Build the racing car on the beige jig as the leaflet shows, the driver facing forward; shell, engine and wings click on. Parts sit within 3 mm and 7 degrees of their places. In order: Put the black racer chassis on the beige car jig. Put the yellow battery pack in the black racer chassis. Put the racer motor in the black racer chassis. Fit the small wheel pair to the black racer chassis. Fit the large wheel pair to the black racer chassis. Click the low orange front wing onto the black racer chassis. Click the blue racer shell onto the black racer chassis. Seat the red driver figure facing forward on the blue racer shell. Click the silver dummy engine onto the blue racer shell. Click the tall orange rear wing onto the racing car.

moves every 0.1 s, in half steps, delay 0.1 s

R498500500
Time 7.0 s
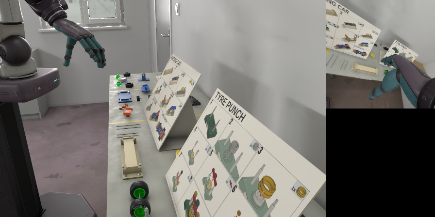C521 R437540464500600500599500484096t515488623i521606624m504606625r487607622l472604602e357450525

Rm500498500
Ri498500500m500481499r500489501l500498501
Ri496500500m500456485r500458494l502476507
Ri495500500m502444462r502436467l506446496
Rm502458456r503448447l507438468
Ri498500500m502481468r502475456l504461454
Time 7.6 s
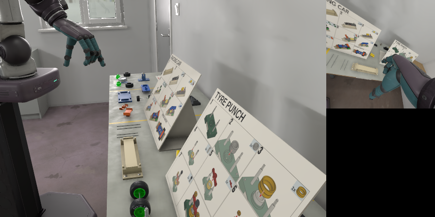C521 R437540464500600500599500484073t515488623i516605624m505548592r489543592l477551598e357450525

Rl502488462
Rm500499494l500500484
Rm500500495r500501495l501500495
B504498500
B513494500
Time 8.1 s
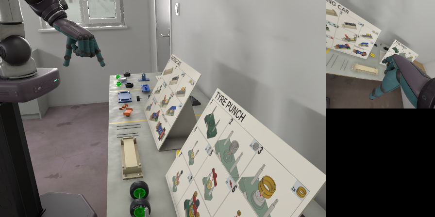C521 R437539464500600500599500484072t515488623i516605624m506543575r490540567l479538561e357450524

R502500498l500501499 B526488500
B539482499
B549478499
B555475499
B556474499
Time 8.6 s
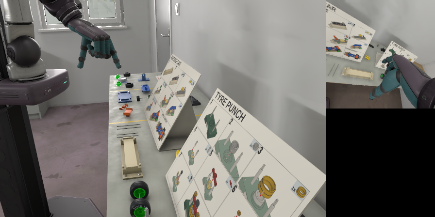C521 R456540451500600500599500484072t515488623i516605624m506543574r490540566l479539560e376450512

B554475499
B548478499
B540482500
B529487500
B516493500
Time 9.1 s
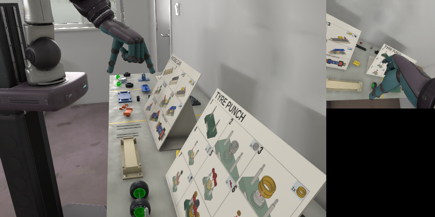C521 R478540436500600500599500484072t515488623i516605624m506543574r490540566l479539560e398450497

hold
hold
hold
hold
hold
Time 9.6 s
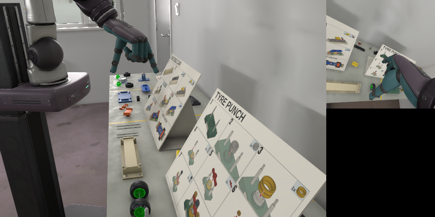C521 R479539436500600500599500484072t515488623i516605624m506543574r490540566l479539560e399450497

hold
hold
R512498499500506500500t500505501i500495501
R529498500500514498500t500512501i500489501
R555498501500524498500t500512501i500487501
